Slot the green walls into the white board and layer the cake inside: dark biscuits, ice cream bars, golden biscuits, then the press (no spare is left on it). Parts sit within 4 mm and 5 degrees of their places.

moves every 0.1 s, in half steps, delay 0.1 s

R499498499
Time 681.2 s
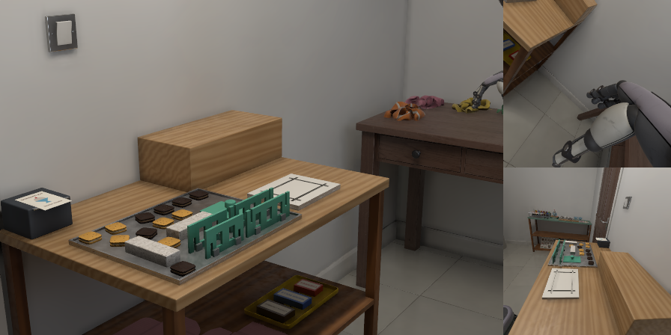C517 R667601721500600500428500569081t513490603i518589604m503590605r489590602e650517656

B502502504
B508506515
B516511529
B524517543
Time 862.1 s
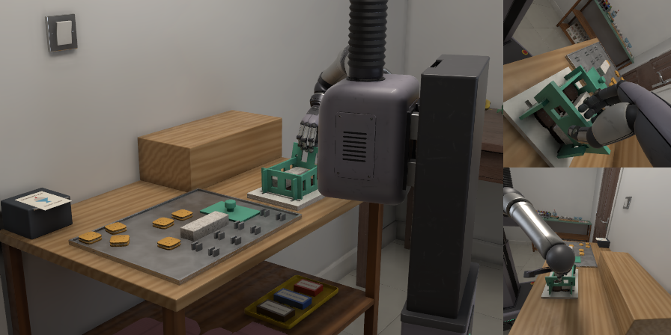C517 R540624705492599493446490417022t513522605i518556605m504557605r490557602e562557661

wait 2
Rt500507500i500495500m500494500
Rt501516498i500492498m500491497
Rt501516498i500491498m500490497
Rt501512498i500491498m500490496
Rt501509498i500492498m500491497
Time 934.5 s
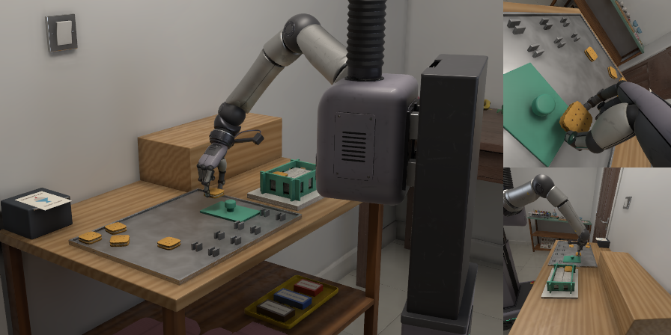C517 R475636657499600500442499418023t513514604i513564605m506536554r492534550e527540648

R611462582501504499500m500501499r500501498
R611462582501504499500e568484513
R611462582501504499500e565488510
R611462582500504500500e559494510
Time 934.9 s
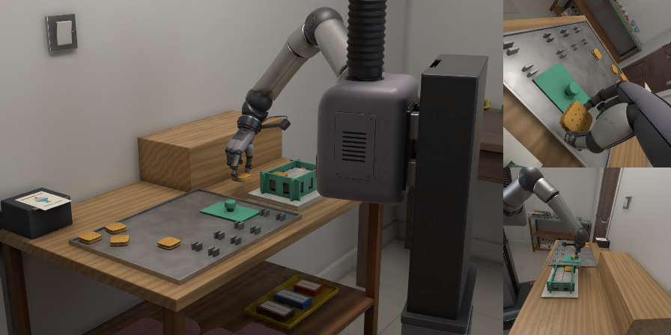C517 R493630671499600500441500420024t513514604i513564605m506537553r492535548e540536651

R610464583500504500500r500501499
R609468582499504499500
R606474579500504497500
R603486576500504497500
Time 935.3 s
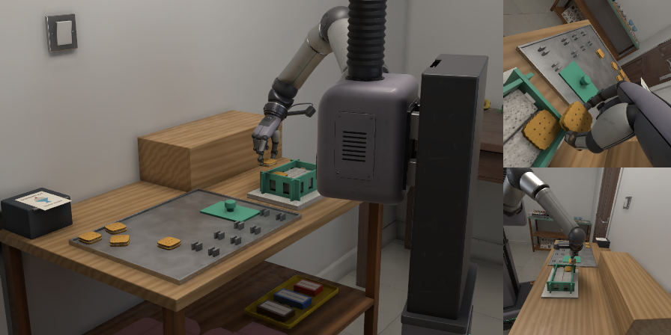C517 R509625684499600500439499421024t513514604i513564605m506537553r492536547e549536653

R595498570501504499500
R578520555
R556534538
R531532520
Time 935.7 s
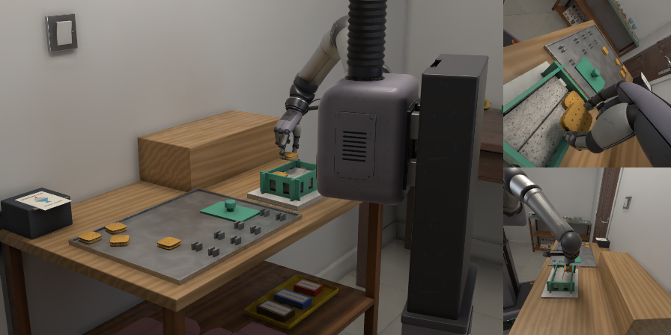C517 R524625695499600500437500422024t513514604i513564605m506537553r492536547e555541656

hold
hold
R501500499
hold
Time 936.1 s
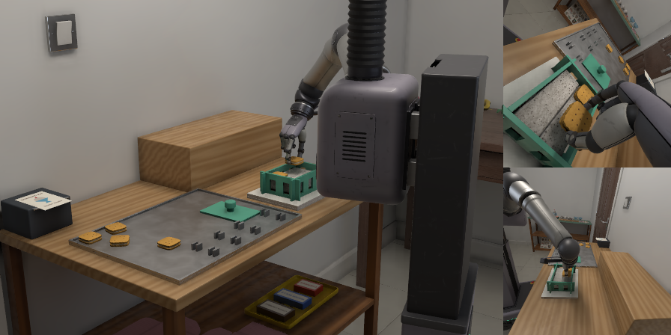C517 R526629697500600500437500422024t513514604i513564605m506537553r492536547e556546657

hold
R499504499
R497508497501502501500
R497512497
R497514497
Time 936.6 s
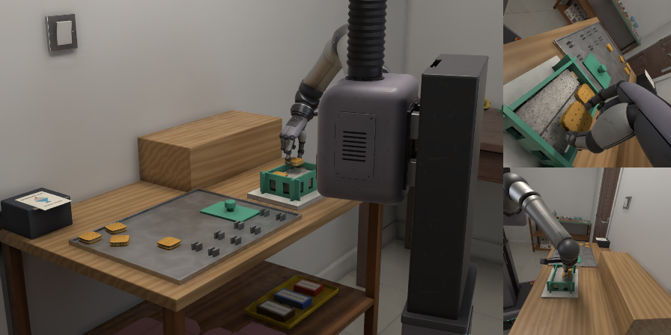C517 R526629697499600501437500422024t513514604i513564605m506537553r492536547e556546657

R496514498
R497514500
R497514500
R499516499
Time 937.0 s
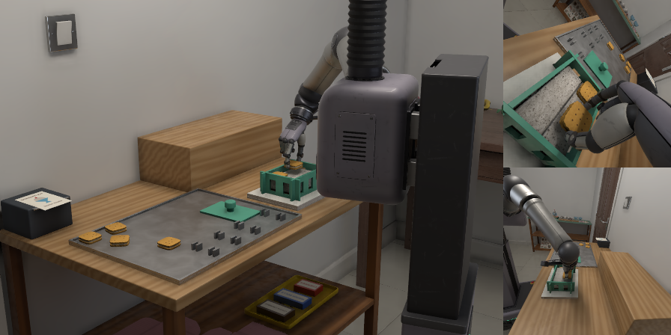C517 R526632697499600501437500423024t513514604i513564605m506537553r492536547e556548658

R499516499
R499514499
hold
hold
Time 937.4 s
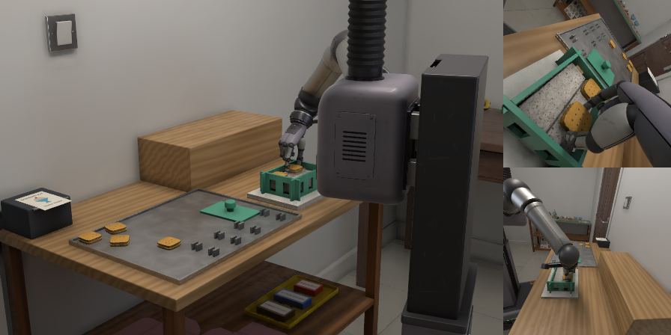C517 R526635698499600501437500423024t513514604i513564605m506537553r492536547e556550658

R500500497
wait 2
R500500497t501506499i500494499
R500500497501500499500t501500500i500499500
R499498496510500490500t500498500i500502500
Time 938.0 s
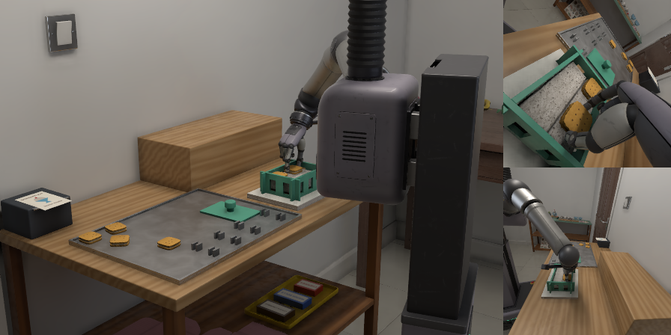C517 R526635698499600501437500423024t513514604i513564605m506537553r492536547e556550659

R497492494522500479500t499497500i500503500
R496486493533500471500t499497500i500503500
R497484494536500468500
R503486500530500474500t500499500i500502500m500499503r500499503
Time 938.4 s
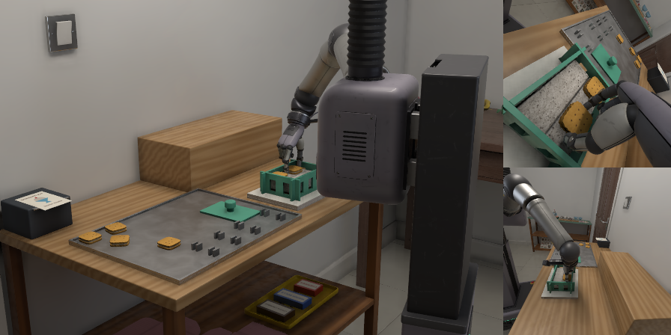C517 R525635697507599509437512423028t513511604i512567605m506537553r492536547e553545657

R508490506523500481500m500499506r500498505e466466482
R512494513516500488500m500499507r500498506
R515496516510500490500r500499505
R514496514507500493500m500500504r500500504
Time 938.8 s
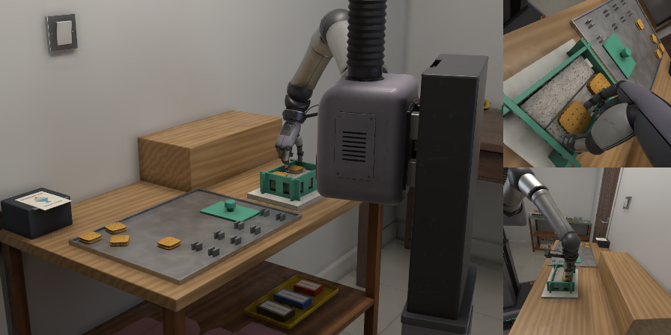C517 R527633699519595524440531427030t513510604i512569605m506536559r492534552e548537653

R511496512
hold
hold
hold
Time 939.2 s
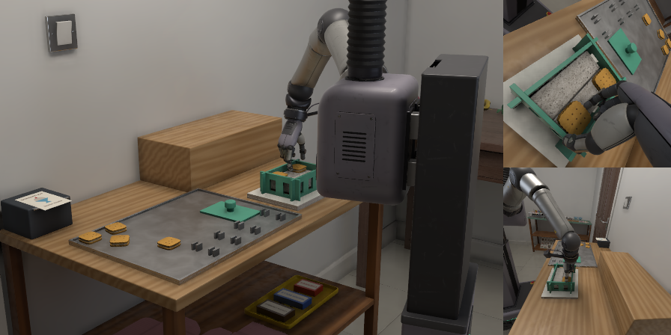C517 R528633701522594527440534427030t513510604i512569605m506536562r492534555e547537653

R501498499
hold
hold
R499496496
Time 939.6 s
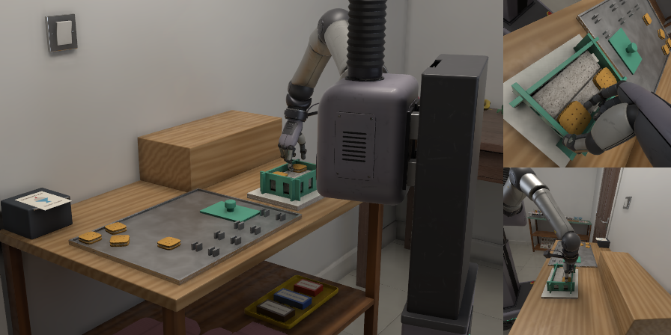C517 R529633701522594527441534427030t513510604i512569605m506536562r492534555e547537653

R496492493
R492472491
R488454487500500503500
R462450469500500506500
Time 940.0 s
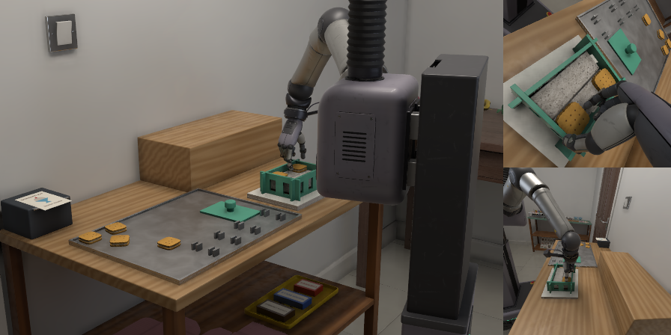C517 R528632701521594527441534427030t513510604i512569605m506536562r492534555e547536653

R432460449500498508500
R404476429498498510500
R389492418498496513500
R382502411498496513500
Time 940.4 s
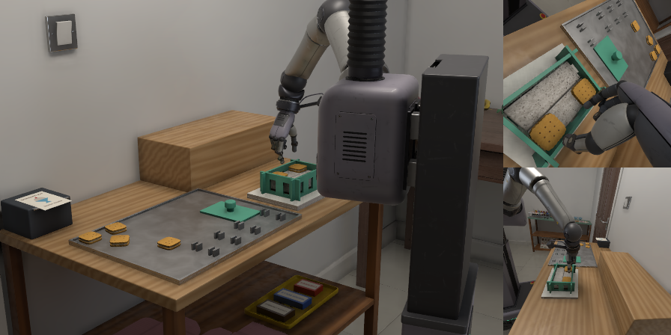C517 R518625693517595527440531427030t513510604i512569605m506536562r492534555e545529648

R379510408498496516500e459486481
R378514407498498516500
R375516407498498516500
R375518407498498516500
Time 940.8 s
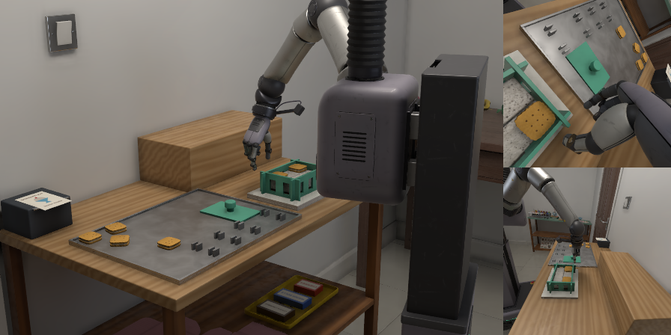C517 R501626681510596526439527426030t513510604i512569605m506536562r492534555e540527646

R375518407498496516500
R375518407500496517500
R375518407500498517500
R375516407500498517500
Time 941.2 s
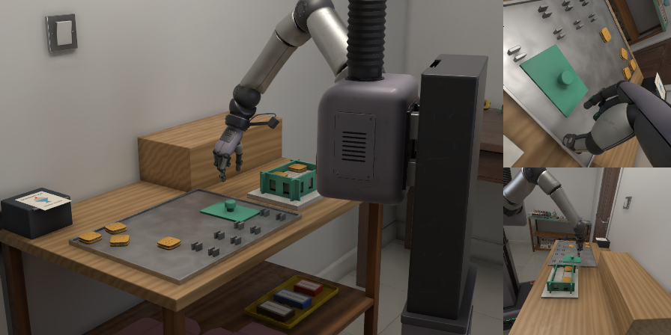C517 R481630667502597526438522424030t513510604i512569605m506536562r492534555e532528643

R376516405498498516500e437526480
R375516407500498517500e434530477
R375518407500498517500e431534474
R375518407500498517500e431540474
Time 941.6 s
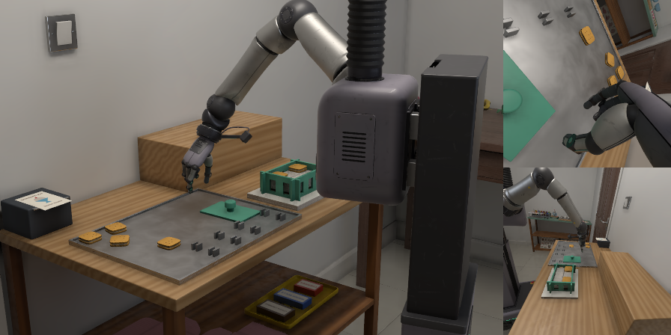C517 R461632652494597525437516424030t513510604i512569605m506536562r492534555e522532640

R376518405498498516500e430544470
R376518405498498516500e429548463
R376518405500498517500e429552457
R375518407500500517500e429556452
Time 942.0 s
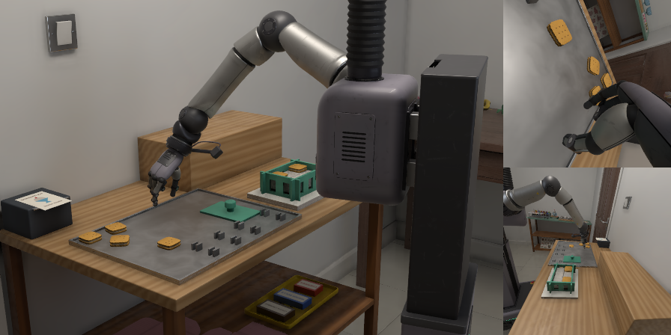C517 R442636638486596525437511423030t513510604i512569605m506536562r492534555e511538635

R376518405498500518500e430560445
R376518405498500518500e431568439
R379518408500500517500
R394516418500498514500
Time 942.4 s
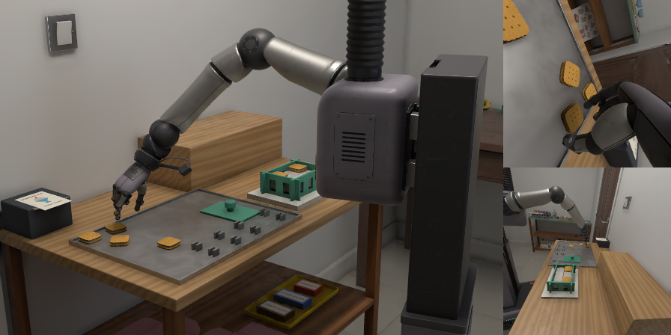C517 R422639623478594524437505423030t513510604i512569605m506536562r492534555e500547627

R414512433500498511500
R444506456
R472502477500500506500
hold
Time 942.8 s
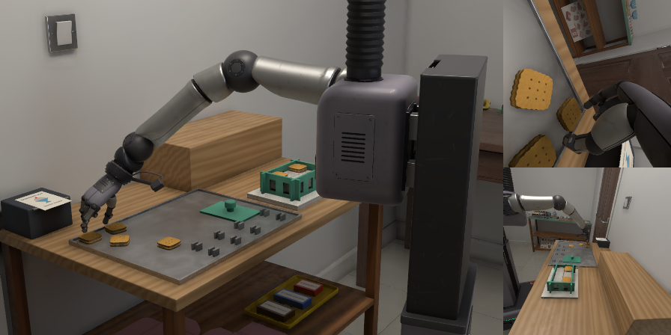C517 R407641612472593524437501422030t513510604i512569605m506536562r492534555e492557617

hold
hold
hold
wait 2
R503498500
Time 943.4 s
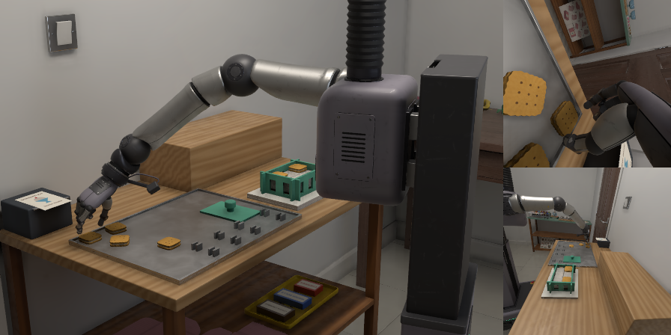C517 R405641611471593524437500422030t513510604i512569605m506536562r492534555e492558616

hold
hold
hold
R500510497
R500522497500498500500
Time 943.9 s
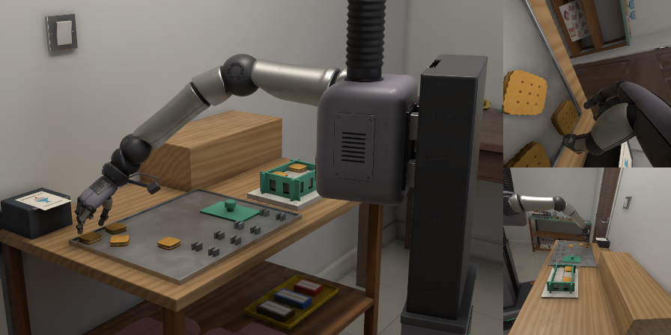C517 R406641611471593524437500422030t513510604i512569605m506536562r492534555e492558616

R502528496
R500526497
R501518499
hold
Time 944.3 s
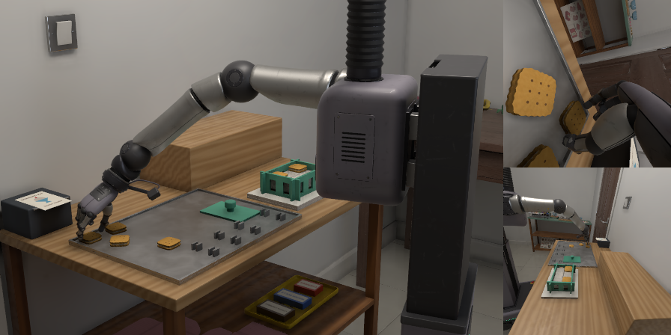C517 R406646611471593523438500422030t513510604i512569605m506536562r492534555e492561616

hold
hold
hold
Rt500505500i500496500
R501500499i500495500
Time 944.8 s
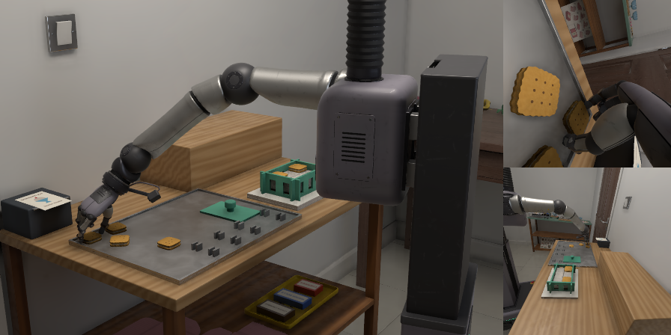C517 R406646611470593523438500422030t513510604i512569605m506536562r492534555e492562616

Rt500505500i500495500
Rt500501500i500498500
Rt500503500i501496500
R503496497t500508499i501492499m500500498r500500498
R511478503t501512498i502488498m500500497
R524456513r500500498
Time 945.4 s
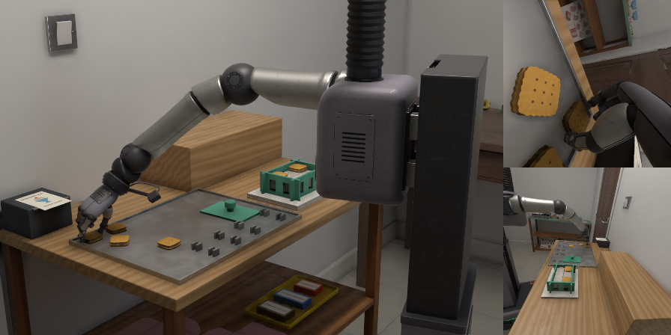C517 R406646611471593523438500422024t512514604i513564605m506536561r492534554e492562617

R549442534t501512498i501488498m500500497r500500498
R575442550m500500497r500500498
R598452562r500500498
R609462567m500500497r500500498
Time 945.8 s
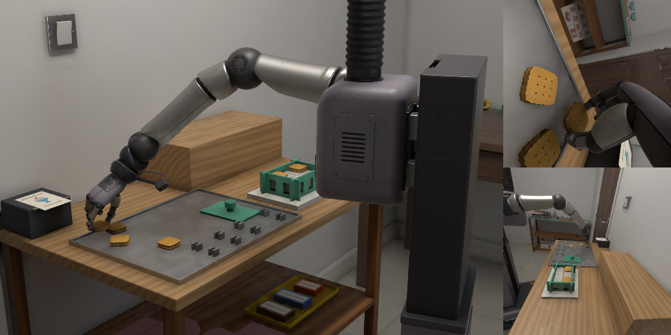C517 R411640616470593523438500422023t513514604i513564605m506536558r492534552e496553623

R616470572
R619476575m500500497r500500498
R623482576
R624486578e603468565
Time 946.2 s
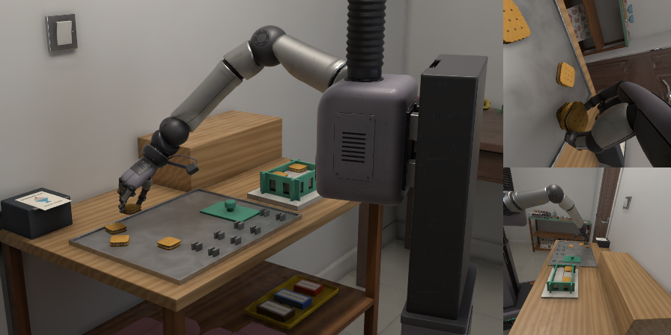C517 R428635628470592523438500422023t513514604i513564605m506536555r492534550e510544637

R624488578m500501499r500501498e605470555
R623486576e605474546
R623488576
R623488579
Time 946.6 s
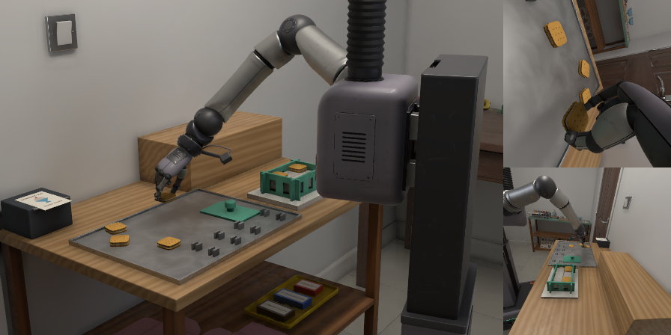C517 R448633641470592523438500422023t513514604i513564605m506537553r492535548e526539647

R624488578
R623488576500502497500
R623488576
R623488579
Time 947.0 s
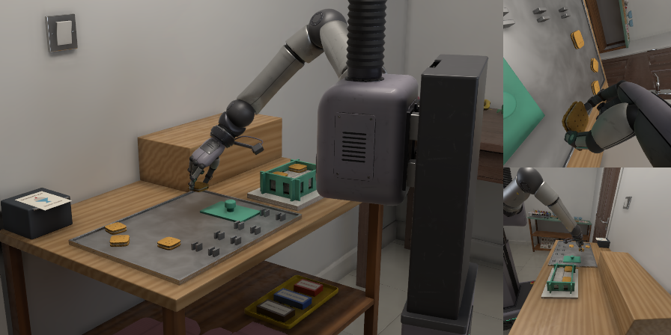C517 R467631653470593523438499422024t513514604i513564605m506537553r492535547e544537653

R623488579e591490499
R623488582e582492496
R623488582e572492492
R623488582e562492490
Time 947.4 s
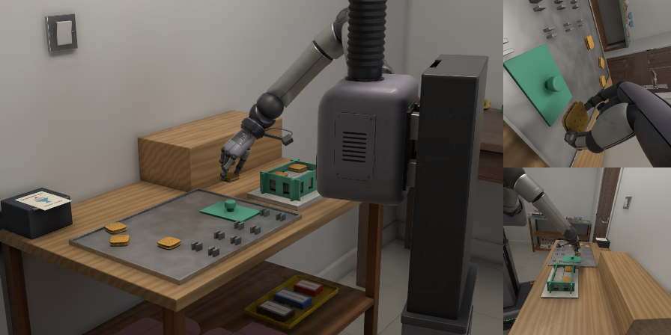C517 R486629666471593523437499422024t513514604i513564605m506537553r492535547e559536653

R621490580e541488488
R619490578e519484488
R614492576e503486492
R607494572e497494497
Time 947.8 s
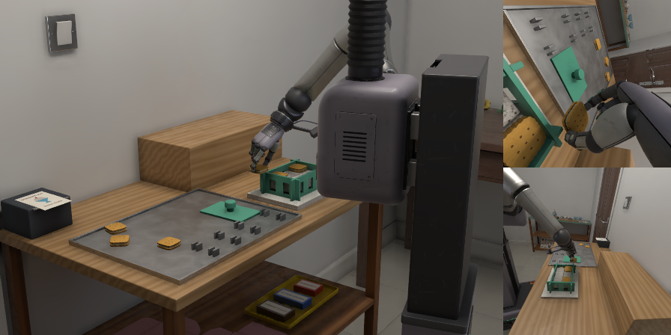C517 R504628679471593523437499422024t513514604i512564605m506537553r492535547e567534652

R592500561e501508504
R575508550e507518507
R549508531e507516507
hold
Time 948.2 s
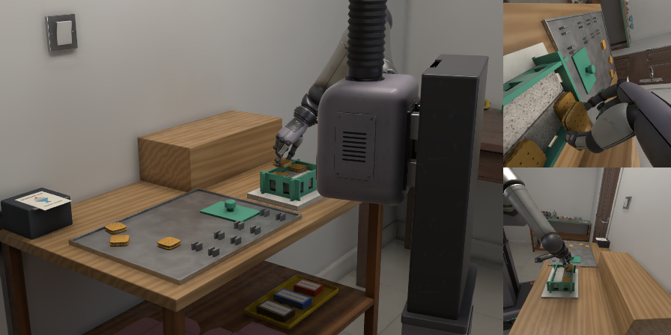C517 R520628689471593523437500422024t513514604i513564605m506537553r492535547e567534652

hold
hold
hold
hold
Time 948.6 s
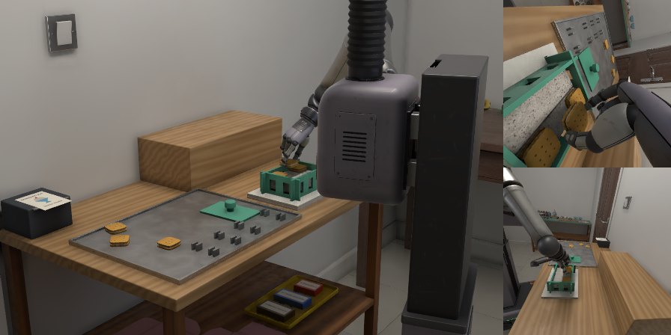C517 R523628692471593523437500422024t513514604i513564605m506537553r492535547e568535652

hold
R496498498
hold
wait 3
R500506500500500503500
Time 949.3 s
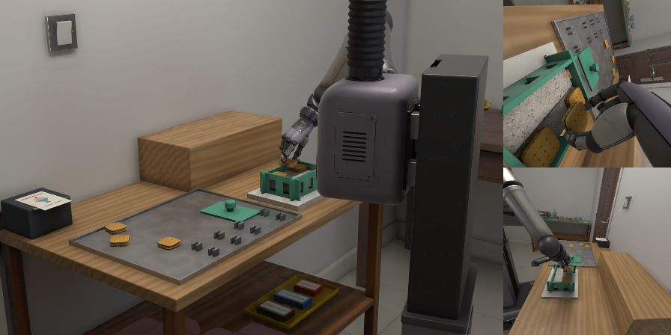C517 R523628692471593523437500422024t513514604i513564605m506537553r492535547e567535652

R500510500500500506500e498514507
R500514500e494516508
R500516500e490512507
R497514500e491512508
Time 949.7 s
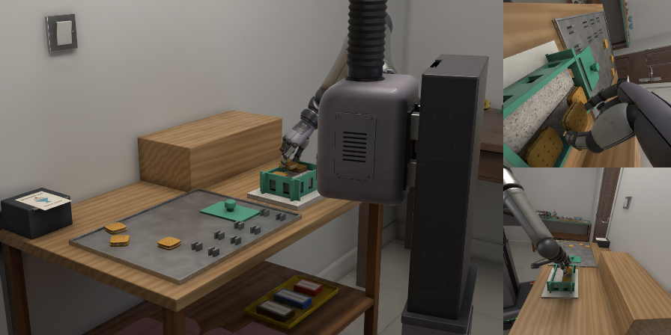C517 R523630692469592523437498422024t513514604i513564605m506537553r492535547e567537653

R497512500e496512507
R497508500e497510506
hold
hold
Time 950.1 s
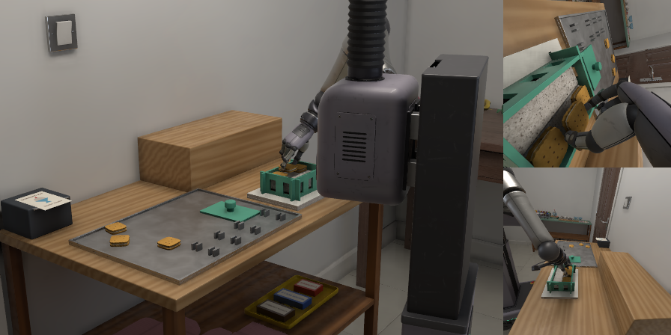C517 R522632692469592523437498422024t513514604i513564605m506537553r492535547e566538654

hold
R499500499t502509499i501491499r500501500
Rt500503500i500497500
Rt500499500i500501500r500499500
R500496497t499498500i500502500r500499500
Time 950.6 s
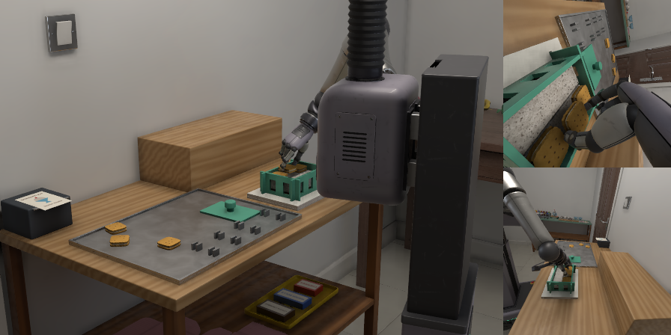C517 R522632692469592523437498422025t513514604i512565605m506537553r492536547e566539654

R500480497t499497500i500503500
R495462491t500497500i500503500
R475454468497500497500
R452460441496498496500t500498500m500499504r500499504
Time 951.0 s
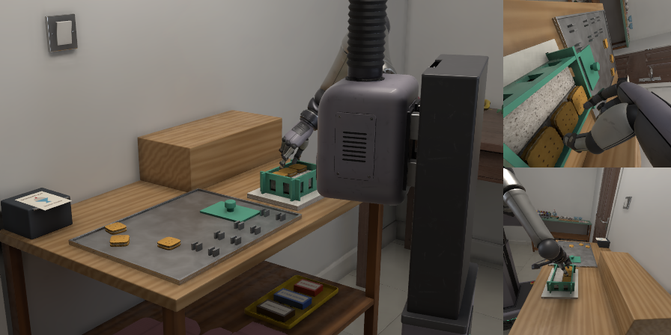C517 R522629692469592523437498422029t513511604i512568605m506537553r492535547e566537653

R432476418493498493500m500500505
R419492403492498491500m500501506r500500506
R415504396492498489500m500500505r500500505e452470485
R412512391492498489500m500500504e445478489
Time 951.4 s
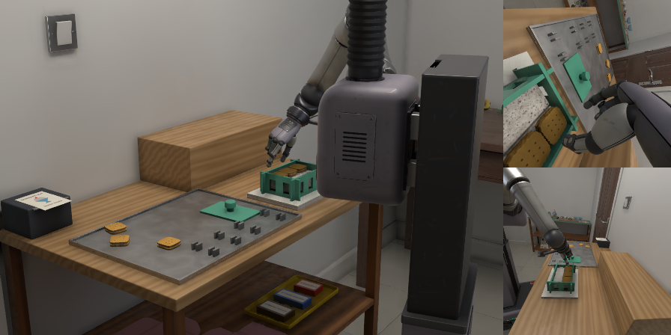C517 R512626680472594520437498422031t513509604i512569605m506537558r492534552e563530650

R410516389492496489500m499499503
R408518386492498489500
R408520386492498489500m500500501
R408522386490498490500
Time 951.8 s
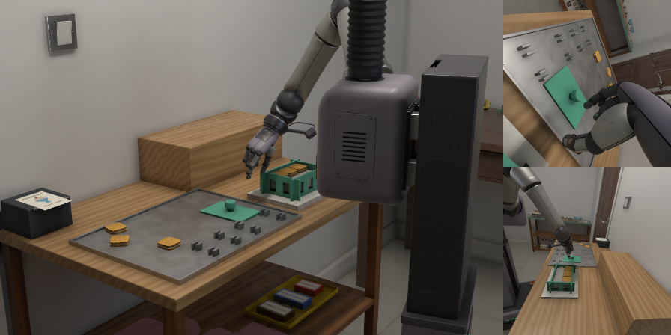C517 R498629663479596516438499421030t513509604i512569605m505536562r492534555e554527648

R408522386490498490500e422506491
R408522386490496490500
R408520386492496489500
R409520385492498489500
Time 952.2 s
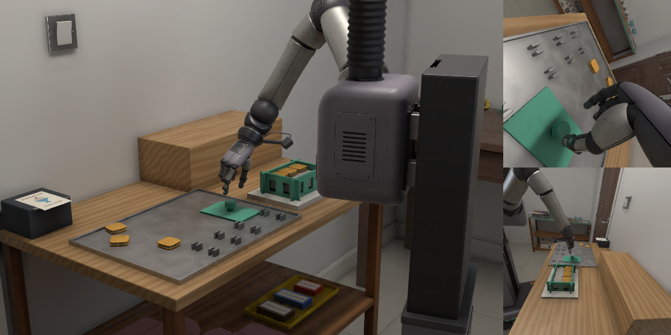C517 R484632645484598511439499421031t513509604i512569605m506537562r492534555e542527646

R408520386492498489500
R408522386490498490500e403520465
R408522386490498490500e399524455
R408522386490498490500e399526447
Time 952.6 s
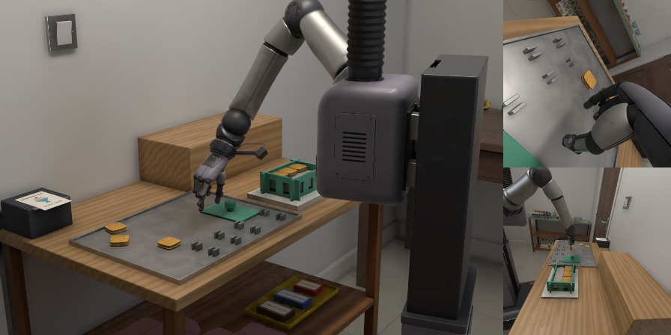C517 R470636628491599506440500420031t513509604i512569605m506537562r492534555e527530642

R409522385492498489500e401528437
R413520389493498490500e407530431
R423518402493498493500e421528435
R438514421494498494500e439524445
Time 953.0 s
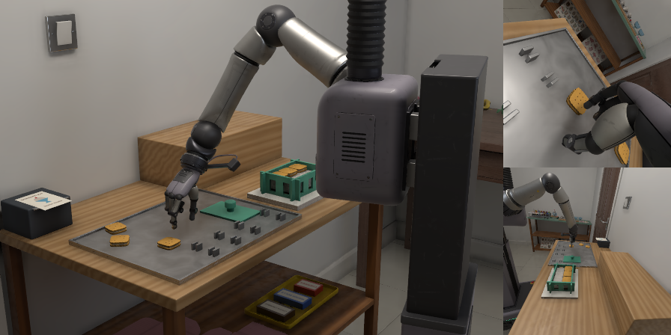C517 R456639610497600502441500419031t513509604i512569605m506537562r492534555e511533632

R462508448
R481504471
hold
hold
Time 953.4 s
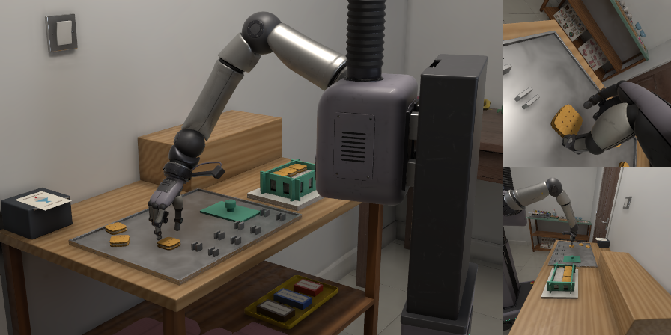C517 R450641602499600500442500419031t513509604i512569605m506537562r492534555e504537625

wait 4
R503498500
hold
hold
hold
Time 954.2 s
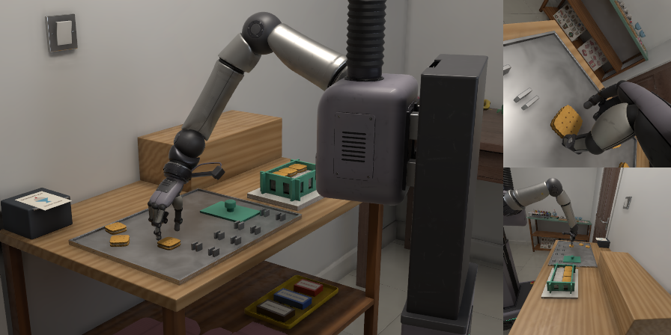C517 R450641602499600500442500419031t513509604i512569605m506537562r492534555e504537625

hold
R503512497499500499500t500499500i500502500
R503522497
R503530497
R501528499
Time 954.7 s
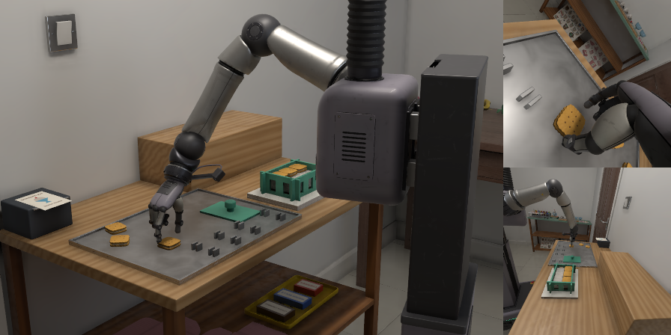C517 R450643602500600500442500419032t513509604i512570605m506537562r492534555e503538626

R500518497
hold
R500502497
hold
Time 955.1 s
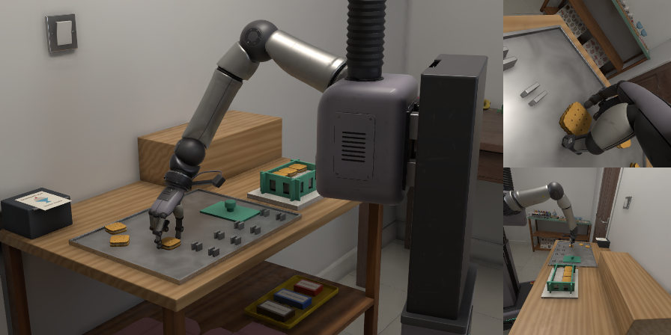C517 R450646602500600500442500419032t513509604i512571605m506537562r492534555e502541627

hold
R501500499t500505500i500495500
hold
R500502497t500505500i500495500
R500500497t500504500i500495500
Rt500504500i500495500
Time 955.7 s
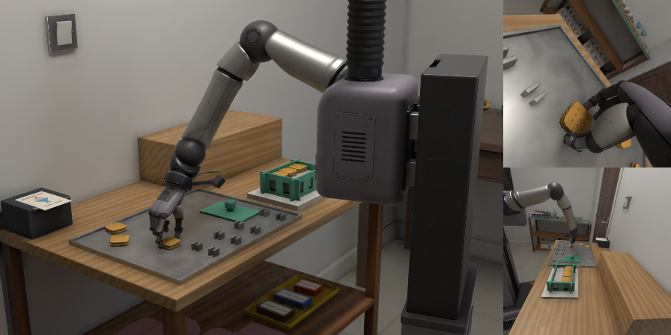C517 R450647602500600500442500419025t513513605i512565605m506537562r492534555e502541627

R504498502t500502500i501498500
R518494516t500506499i501494499m500500499r500500499
R539488538t501511498i502490498m500500497r500500497
R564478561500502500500t501511498i501489498
R583472581t501512498i501488498m500500497e564462547
